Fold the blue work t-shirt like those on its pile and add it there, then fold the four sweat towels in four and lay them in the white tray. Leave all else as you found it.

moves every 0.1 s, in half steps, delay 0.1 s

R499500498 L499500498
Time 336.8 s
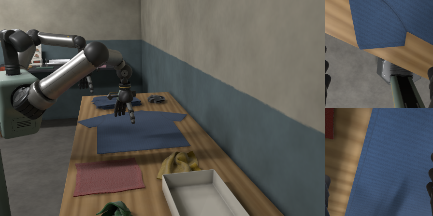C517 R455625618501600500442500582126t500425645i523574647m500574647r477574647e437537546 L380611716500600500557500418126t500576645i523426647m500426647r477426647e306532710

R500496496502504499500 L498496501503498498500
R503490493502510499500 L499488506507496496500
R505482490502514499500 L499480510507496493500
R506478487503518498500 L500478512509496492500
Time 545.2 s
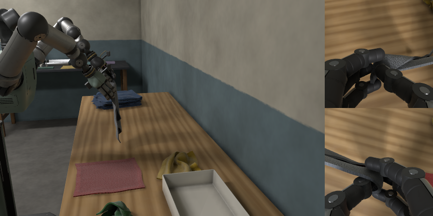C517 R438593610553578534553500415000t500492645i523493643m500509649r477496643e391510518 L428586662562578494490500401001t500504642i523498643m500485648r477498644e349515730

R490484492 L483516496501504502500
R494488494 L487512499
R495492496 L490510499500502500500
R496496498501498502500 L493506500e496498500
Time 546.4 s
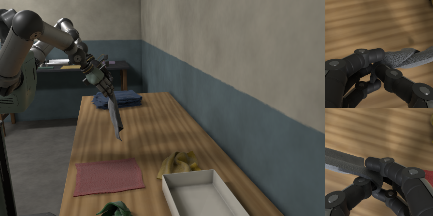C517 R436590608552579533554500416000t500492645i523493643m500508649r477496643e387509516 L424590662561579492487501401001t500504642i523498643m500485648r477498644e348516731

hold
hold
hold
hold
hold
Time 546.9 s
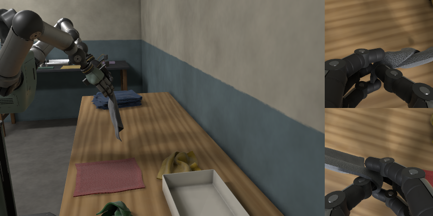C517 R436590608552579533554500416000t500492645i523493643m500508649r477496643e387509516 L424590662561579492487501401001t500504642i523498643m500485648r477498644e348516731

hold
hold
hold
L497500499497496502500
L497498499495490503500
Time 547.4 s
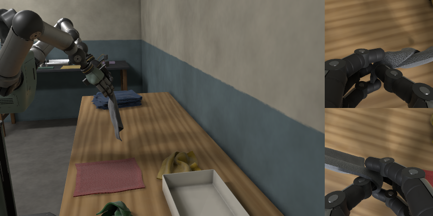C517 R436590608552579533554500416000t500492645i523493643m500508649r477496643e387509516 L424590662561579492487500401001t500504642i523498643m500485648r477498644e348516731

L499498498493486504500
L500498496492480505500
L500500496488474508500
L500500496487470509500
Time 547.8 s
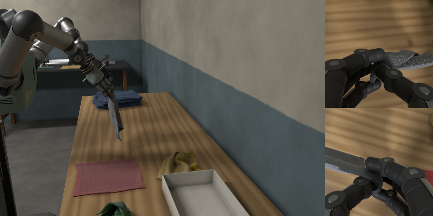C517 R436590608552579533554500416000t500492645i523493643m500509649r477496643e387509516 L424589661559581495500494400001t500504642i523498643m500485648r477498644e350515729

L500498496487470509500
L500498496485470510500
L500498496485468510500
L501498497488468510500e513488480
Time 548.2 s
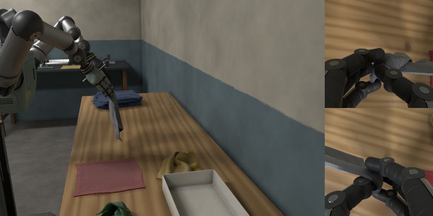C517 R436590608552579533554500416000t500492645i523493643m500509649r477496643e387509516 L425589661553585499524483404001t500504642i523498643m500485648r477498644e353513726

L500498496488468510500
L500498496485468510500
L499500498485468510500
L499500498487470509500
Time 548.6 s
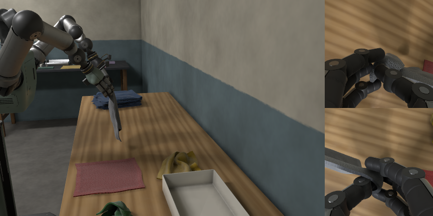C517 R436590608552579533554500416000t500492645i523493643m500509649r477496643e387509516 L425589660546589501548476416001t500503642i523498643m500485648r477498644e355512722

L501498497485468507500e507494488
L499498498487468506500e499484484
L499498498489466505500e497480481
L499498498489466505500
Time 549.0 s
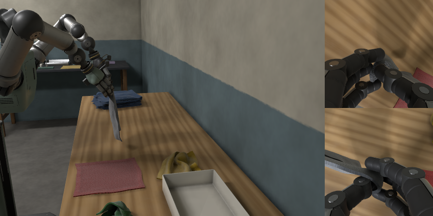C517 R436590608552579533554500416000t500492645i523493643m500509649r477496643e387509516 L425589660541591503568472433000t500503642i523498643m500485648r477498644e357510719

L499498498489466505500
L499500498489466505500e507494486
L499500498491466504500e500486481
L497498499491466504500e495482482
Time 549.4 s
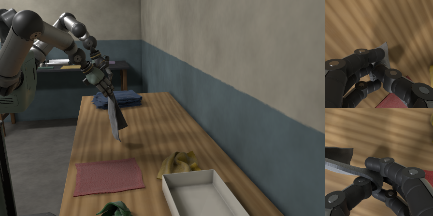C517 R436590608552579533554500416000t500492645i523493643m500509649r477496643e387509516 L425589659536593505584470455000t500503642i523498643m500485648r477498644e358508716

L499498498489466502500
L499498498488466503500
L500500500489466505500
L500500500489466505500
